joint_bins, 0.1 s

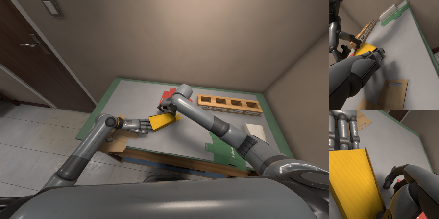R joints 27 30 -44 104 40 -71 1, 526 -40 40, -8 -12 -99, 60 79 -15, 28, tips 18 15 108, 27 77 109, 6 44 75, -13 40 66. L joints -6 35 -18 116 69 -67 -56, 419 144 -9, 5 -18 -98, -21 96 -18, 23, tips 58 -103 74, 33 -142 97, 6 -144 111, -22 -141 101. Torso joints 666. Base. Camera 122 -3 631, 59 -2 -81, -4 -100 0

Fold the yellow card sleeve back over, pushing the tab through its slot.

128 128 128 127 128 128 128 76 128 128 128 128 128 128 128 128 128 128 128 128 127 129 129 129 129 128 128 22 128 128 128 128 127 127 128 127 127 128 127 126 128 128 128 128
